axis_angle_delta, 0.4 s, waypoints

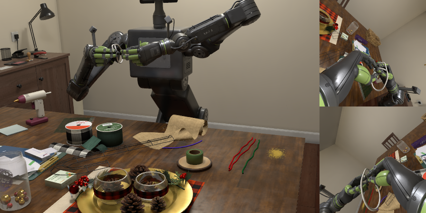R 455 -19 339, 11 99 0, 99 -11 6, 0, tips 15 39 126, 25 51 126, 6 52 126, -10 43 56, -22 42 51. L 439 25 344, -8 -99 -9, -97 5 23, 21, tips 15 -29 124, 24 -65 125, 6 -65 125, -10 -41 66, -22 -39 60. Camera 1802 731 580, -88 -37 -29, -38 93 -3

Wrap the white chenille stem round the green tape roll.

right position: 0.1 0.0 0.0; gripper: 0.0; thumb: 0.0 1.4 -0.4; index: -0.2 -0.6 -0.2; middle: 0.0 -0.6 -0.3; ring: -0.1 0.0 0.0; little: 0.1 0.0 0.0
left position: -0.5 -0.3 1.2; rotation: -0.01 -1.00 0.02 44.0; gripper: 2.1; thumb: 0.0 0.0 0.0; index: 0.0 0.0 0.0; middle: 0.0 0.1 0.0; ring: 0.0 0.1 0.1; little: 0.1 0.1 0.0
